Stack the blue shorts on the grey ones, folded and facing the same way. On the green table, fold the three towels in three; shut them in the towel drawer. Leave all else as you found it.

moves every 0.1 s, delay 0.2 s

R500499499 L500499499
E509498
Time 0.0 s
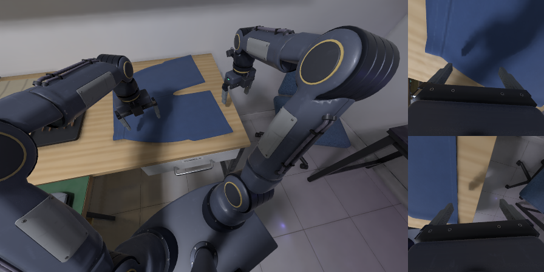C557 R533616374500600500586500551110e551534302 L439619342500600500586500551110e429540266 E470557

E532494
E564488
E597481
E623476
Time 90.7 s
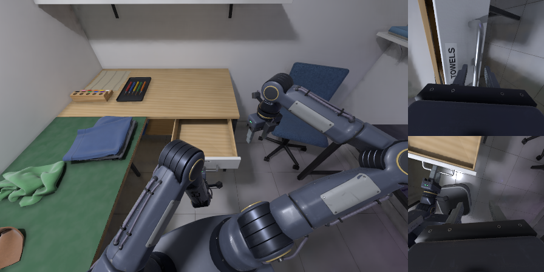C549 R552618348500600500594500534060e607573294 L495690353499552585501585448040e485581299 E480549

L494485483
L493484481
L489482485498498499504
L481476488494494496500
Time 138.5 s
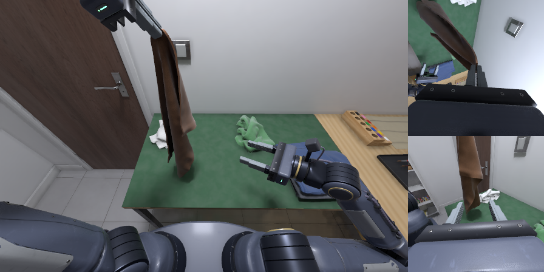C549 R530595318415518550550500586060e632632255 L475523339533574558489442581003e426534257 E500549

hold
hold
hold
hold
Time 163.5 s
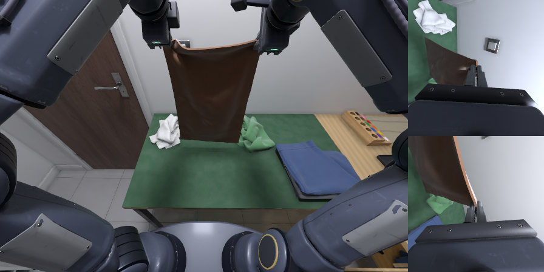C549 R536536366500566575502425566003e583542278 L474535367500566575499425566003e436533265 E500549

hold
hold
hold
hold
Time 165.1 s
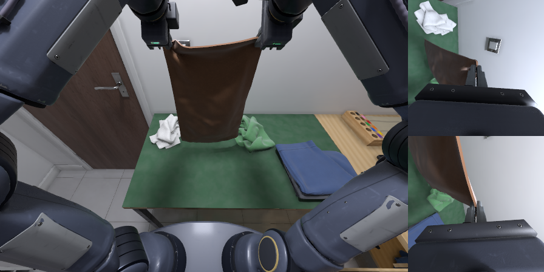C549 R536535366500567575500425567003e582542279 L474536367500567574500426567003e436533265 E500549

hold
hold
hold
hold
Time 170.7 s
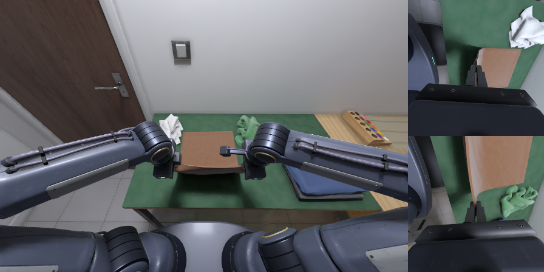C549 R535620315501596527500473596003e601549262 L471620315500596527500473596003e417537249 E500549

R500517479493500500500 L499517479492500500500
R500510486495500500500 L500511486495500500500
hold
R500500499
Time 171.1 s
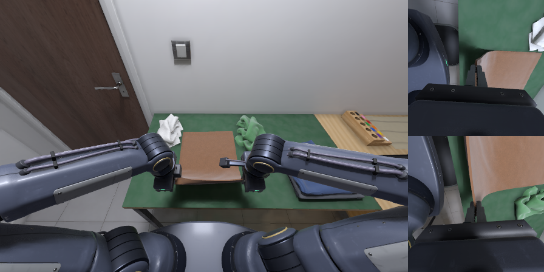C549 R535628306501599516500484599003e602549263 L471629306500599515500485599003e419536250 E500549

hold
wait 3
R500500500
hold
hold
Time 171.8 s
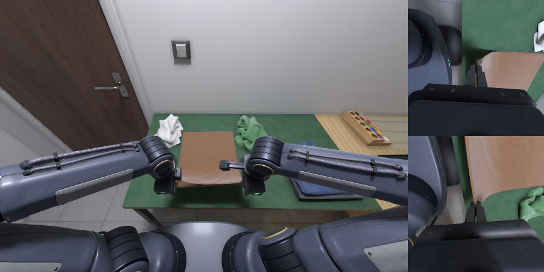C549 R535629305501599514500486599003e601549263 L471629305500599514500486599003e419536251 E500549

hold
R500501505497500500500e491493498 L499501506497500500500
R500502512494500500500 L499502512495500500500
R499502516493500500500 L500503516494500500500
R499502515494500501500 L500502515494500500500
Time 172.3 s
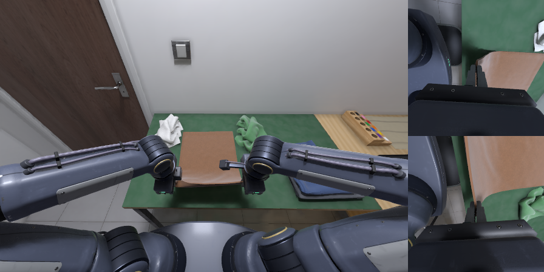C549 R535630306501599513500487599003e600548263 L471630306500599512500488599003e420536252 E500549

R500502514494500501500 L500502514494500500500
R501502515494500500500 L500502515493500500500
R501504517494500500500 L500505517493500500500
R500506519494500500500 L500507519494500500500
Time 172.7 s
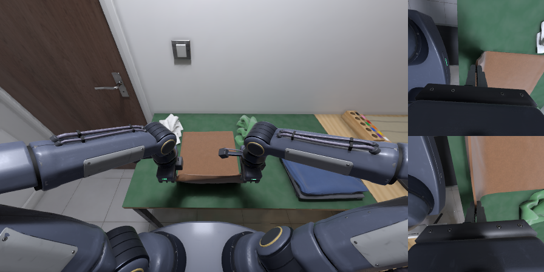C549 R535631313500600503500497600003e595546269 L471631313500600503500497600003e427534259 E500549

R500508520494500500500 L500507520494500500500
R500507520494500500500 L500507520494500500500
R500507520494500500500 L499507520494500500500
R500507520494500499500 L499507520494500500500
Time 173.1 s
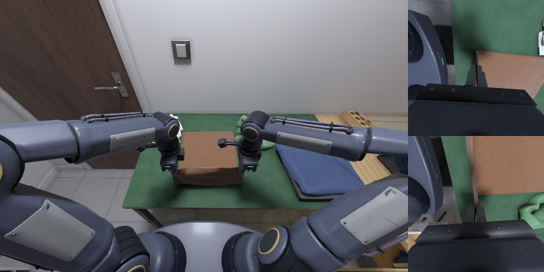C549 R535633320500600495500505600003e597552283 L471633320500600495500505600003e434534269 E500549

R500510519494500499500 L500510519494500500500
R499513518494500500500 L500513518494501500500
R500515517494500500500 L500514517494501500500
R500514517494500500500 L500514518494500500500
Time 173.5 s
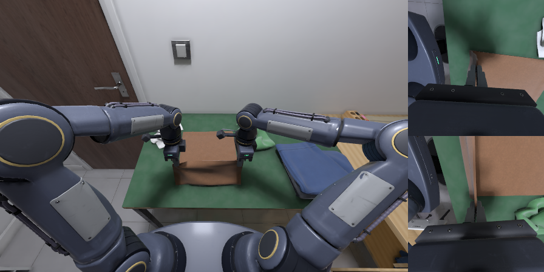C549 R535637330501599484500516599003e597560296 L471637330500599484500516599003e440536281 E500549

R500514518494500500500 L500515518494500500500
R500514517494500500500 L500514517494500500500
R500514515494500500500e496522521 L499514514494500500500
R500515512494500500500 L499515512494500500500
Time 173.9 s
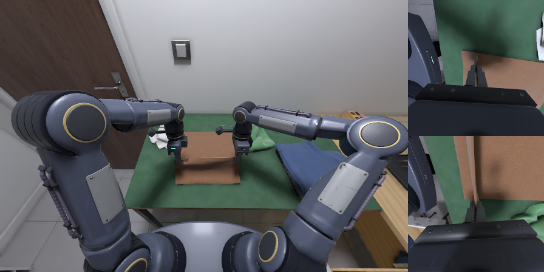C549 R535643338500597475500525597003e595568306 L471644338500597475500525597003e445542293 E500549

R500515511494500500500 L500515511494500500500
R500515511494500500500 L500515511494500500500
R500514511494500500500 L500515512494500500500
R499514511494500500500 L500515511494500500500
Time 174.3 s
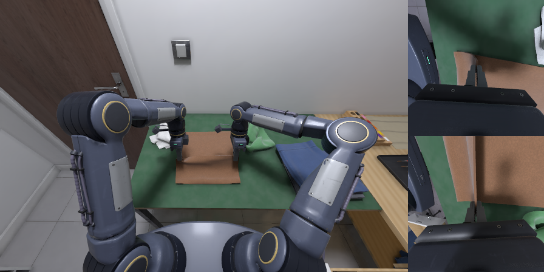C549 R535650344500594466500534594003e592577314 L471650344500594466500534594003e449549304 E500549

R500512509496500500500 L499513509495500500500
R500510507497500500500 L500510507497500500500
R500509506 L500509506498500500500
R499509505498500500500 L500509505498500500500
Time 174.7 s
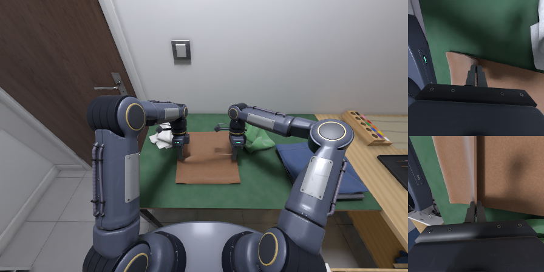C549 R535656349500591459500541591003e589584319 L471657349500591459500541591003e451557312 E500549

R500505503 L499505503
R500501500
hold
hold
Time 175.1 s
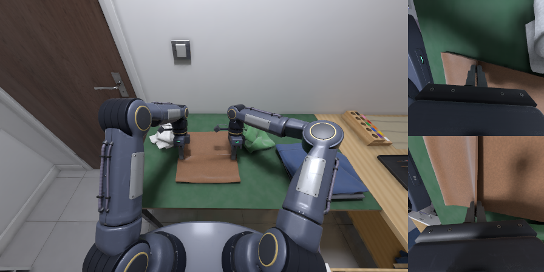C549 R535660351500590456500544590003e587587322 L471660351500590456500544590003e452561316 E500549

R500499501500500500515 L500499500500500500514
R500499502 L500499502500500500515
R499498502 L500499502
R499498502499500500523 L499499502499500500523
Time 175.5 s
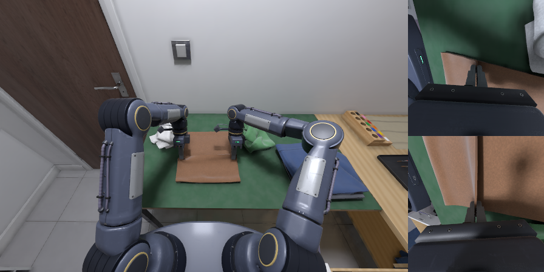C549 R535660352500590457500543590003e587587322 L471660352500590456500544590003e452561316 E500549

R499498502 L499498502
R500499503500500500500 L500498504501500500500
R500498509503500500500 L500498508503500500500
R500497514506500500500 L500497514506500500500
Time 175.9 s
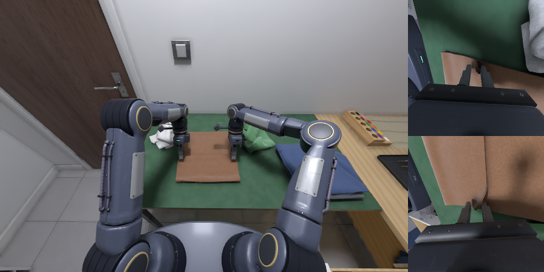C549 R535660353500590456500544590025e586587323 L471660353500590456500544590026e452562317 E500549

R500496517507500499500e497500501 L500497518507500500500
R500495517507500499505e497501502 L500496517507500500505
R499493516507500500500 L501494515507500500500
R499491514508500500510 L502490514507500500510
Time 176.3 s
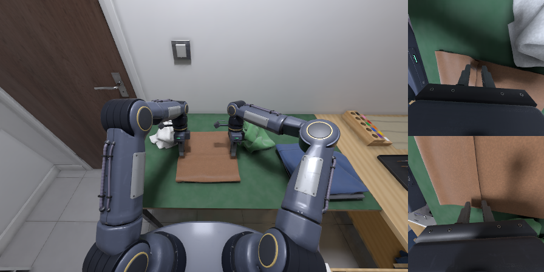C549 R535659359500592462500538592026e585587323 L471659359500593462500538593026e453562317 E500549

R499490513508500500500 L502489513507500500500
R499489513507500500515 L502489513508500500505
R499489513507500500500 L502489513508500500500
R499489513507500500504 L502489513507500500504
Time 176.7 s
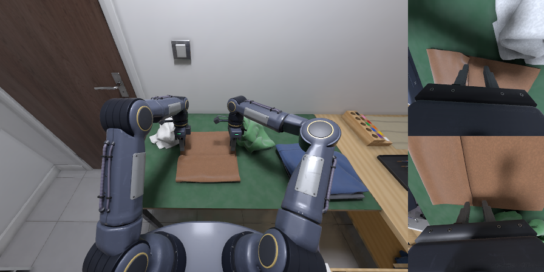C549 R535656366500596472501528596035e584585323 L472656366500596472500528596036e453561316 E500549

R499489513507500500500 L502490513507500500500
R499490512507500500500 L502490512506500500500
R499493507 L501493507504500500500
hold
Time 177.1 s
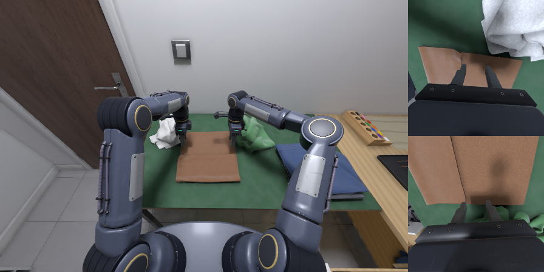C549 R534651372500598482500518598045e583582322 L473651372500598482500518598045e454559314 E500549

hold
hold
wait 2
R501507514503500500505 L500507513503500500505
R502514528506500500504 L500514527506500500504
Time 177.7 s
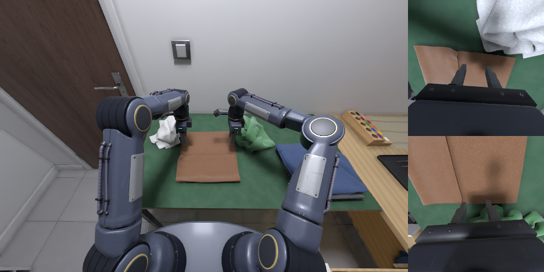C549 R534650374500599485500515599045e583581321 L473650374500599486500514599045e454558313 E500549

R503518534506500500500 L500518532506500500500
R503517533507500500500e489520513 L501518532506500500505
R502517533507500500500 L501518532507500500500
R503517531506500500500 L501517529507500500500
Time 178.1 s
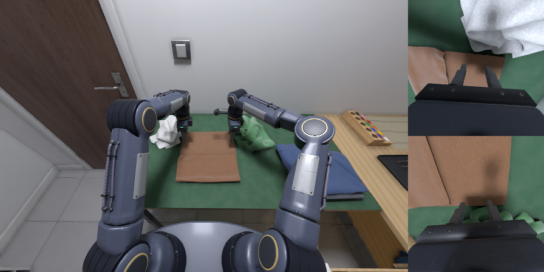C549 R535654381500600490500510600050e580585325 L473654381500600491500509600045e455564318 E500549

R502513519504500499500 L500512518
R500508506 L500508505
R499505500 L500506499
R500506498501500500504 L500506499
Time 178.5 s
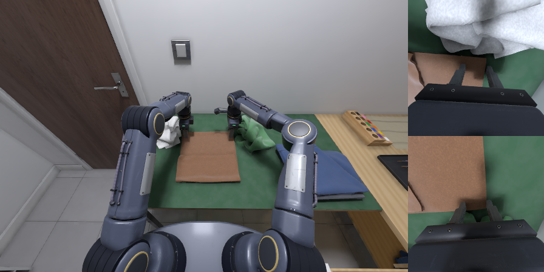C549 R536662395500600499500501600049e575592329 L473662394500600499500501600050e457573323 E500549

R500507498 L500506499
R500506499 L500505499
L500504499
R500504498499500500497
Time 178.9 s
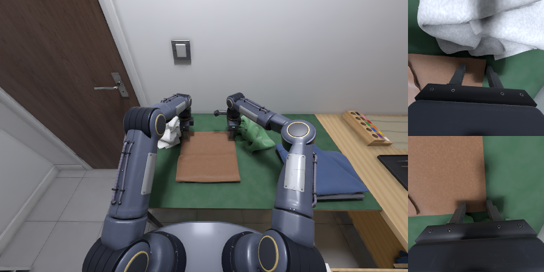C549 R536664396501600500500500600052e576593329 L473665395500600500500500600050e458574324 E500549

hold
hold
hold
hold
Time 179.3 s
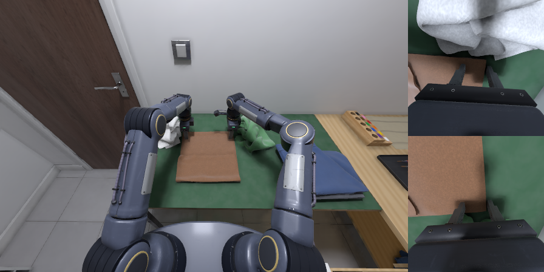C549 R536665396500600500501500600052e575594330 L473665395500600499500501600050e458575325 E500549

hold
R500503500501500500500
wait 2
R500503498501500500494 L500504498501500499495
R500503497501500500490 L500503496501500499490
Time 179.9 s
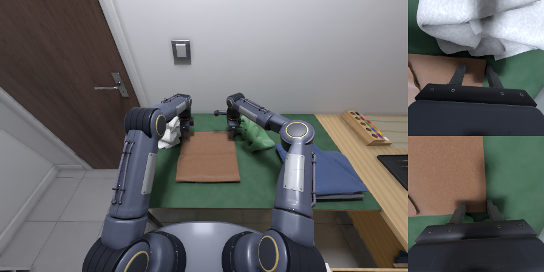C549 R536665396500600499500501600050e575594330 L473665395500600499500501600050e458575325 E500549

R500503497 L500504495500500500500
R500503497501500500493 L500504495500500500490
R500503496 L500503495500500500490
R500503498500500500494 L499503497501500500490
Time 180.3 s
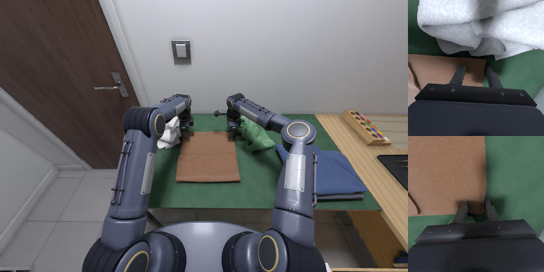C549 R536665395500600500500500600040e576593329 L473665395500600500500500600045e457574325 E500549

R500503497 L499503497501500500500
R500503497501500500494 L499503498501500500492
R500503496 L500503497
R500503497501500500494 L500503499501500500494
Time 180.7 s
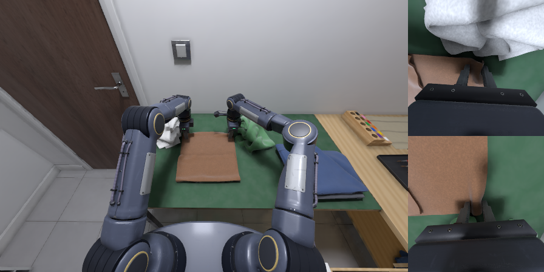C549 R536665394500600499500501600028e577593329 L473665393500600499500501600029e457573324 E500549

R500503496 L499503498
R500503497500500500494 L499503498501500500494
R500503496 L499503497
R500503497500500500495 L499503497501500500495
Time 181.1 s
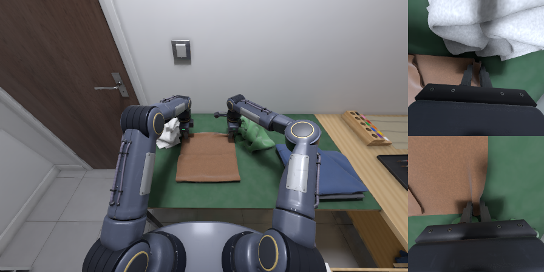C549 R536665393500600500500500600016e578592328 L473665392500600499500501600017e457572324 E500549

R500503496 L499503496
R500503495500500499494 L499503497
R500503494500500499494 L499503496
R500503494 L499503495
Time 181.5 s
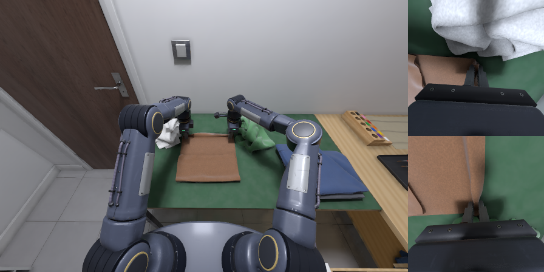C549 R536665392500600500500500600011e579591328 L473665391500600500500500600007e457570323 E500549

R500503495499500500500
hold
R500503496
hold
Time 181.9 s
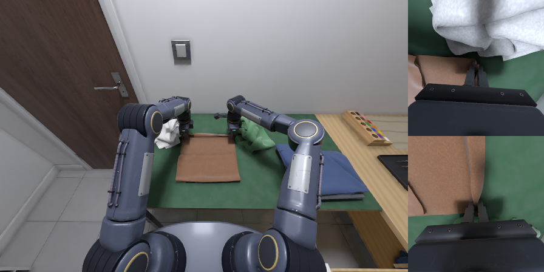C549 R536665391500600501500499600009e579590327 L473665390500600501500499600007e457569322 E500549

hold
R500496494e503502499 L500496494
R500488491 L500489493
R500483491 L500483494
R500482492 L499482494
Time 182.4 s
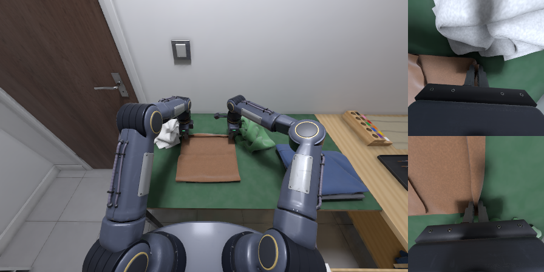C549 R536663390500600500500500600009e580590326 L473664389500600500500500600007e457569321 E500549

R500481490501500500500 L499481491501500500500
R500479488503500500500 L500479488503500500500
R500478487504500500500 L500478487504500500500
R499478487503500500500 L500479487503500500500
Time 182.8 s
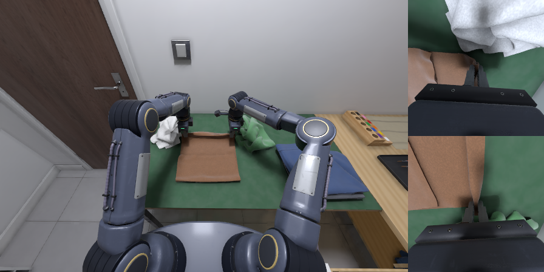C549 R536656386500600501500499600009e582585324 L473656386500600501500499600007e456563317 E500549

R499482486503500500500 L499482486503500500500
R500485485504500500500 L499485485504500500500
R500486484504500500500e510489487 L499486485504500500500
R499486485504500500500 L500486485504500500500
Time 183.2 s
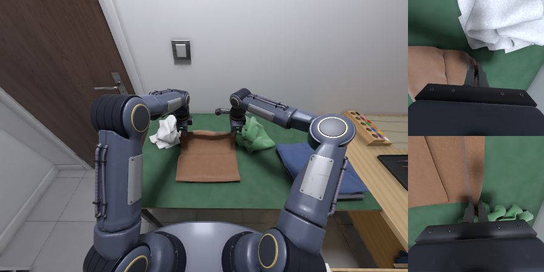C549 R536648381500600507500493600009e586578318 L473648381500600507500493600007e455555310 E500549

R500487485503500500500 L499486485504500500500
R499487485503500500500 L499487485504500500500
R499490483504500500500 L500490483504500500500
R499492481505500500500 L500492481504500500500
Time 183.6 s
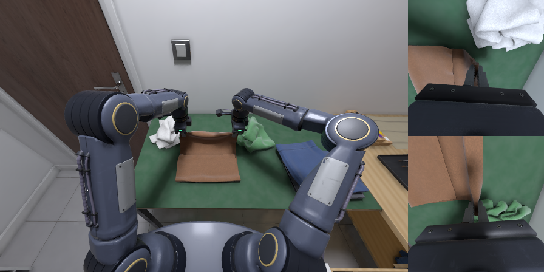C549 R536642374500599512500488599009e589572312 L473642375500599513500487599007e453547302 E500549

R500493481505500500500 L499494481504500500500
R500494481504500500500 L499494481504500500500
R499494481504500500500 L500494480505500500500
R499495481504500500500e506490484 L500495480505500500500
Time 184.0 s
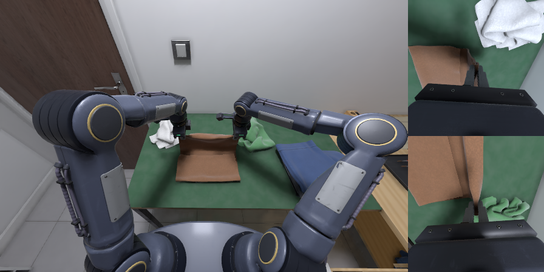C549 R536638367500598519500481598009e592565305 L473639367500598519500481598007e451542293 E500549

R500499481504500500500e506492486 L499499481504500500500
R500503480503500500500e505492487 L499503481503500500500
R499504480503500500500e503492487 L499505481503499500500
R499505480503500500500 L500505480503500500500
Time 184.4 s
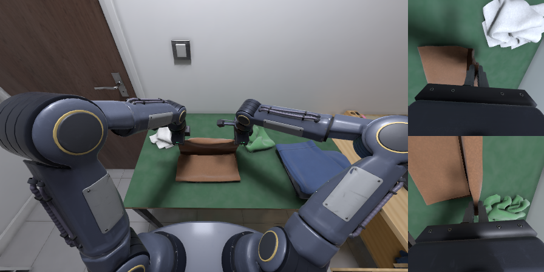C549 R536638359500597525500475597009e595560298 L473638359500597525500475597007e448537285 E500549

R500505481503500500500 L500504480503500500500
R500505481503500500500 L500505481503500500500
R500508483 L500508483
R499511485 L499511485
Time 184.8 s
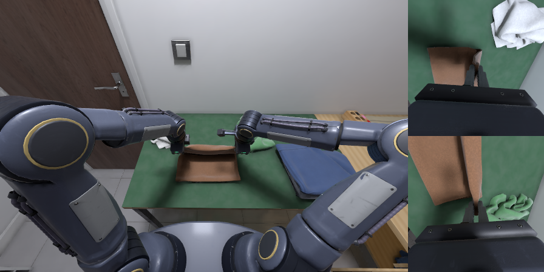C549 R536640351500595530500470595009e596557292 L473640351500595530500470595007e447535279 E500549

R499512487 L499513486
R500512486 L499513486
R500512486 L499512486
R500513486 L500513486
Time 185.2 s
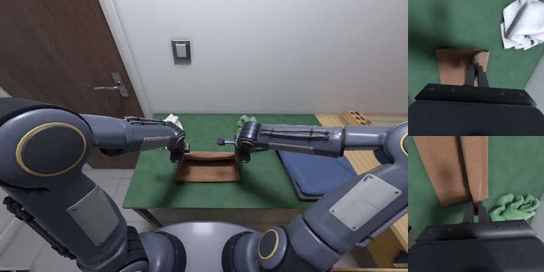C549 R536645345500595531500469595009e595555290 L473645345500595531500469595007e448534277 E500549

R499515487498500500500 L500515487498500500500
R499518488496500500500e503510512 L499518489496500500500
R500519490496500500500e504512514 L499519490496500500500
R500518490496500500500 L500518490496500500500
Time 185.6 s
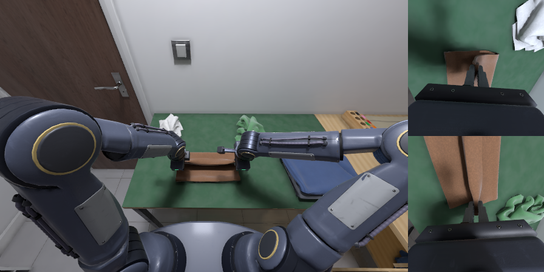C549 R536650340500596530500470596009e595555291 L473650340500596530500470596007e451535278 E500549

R500511493497500500500 L500511493
R499503497 L500503497499500500500
hold
hold
